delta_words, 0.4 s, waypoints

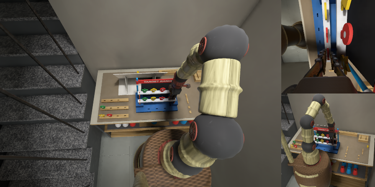R 245 881 451, 0 100 0, -4 0 100, 13. Base. Camera 1036, 0 88 48, 100 0 0

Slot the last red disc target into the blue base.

R left 21 up 59 near 6 tipaway 0 open 7 B500500500
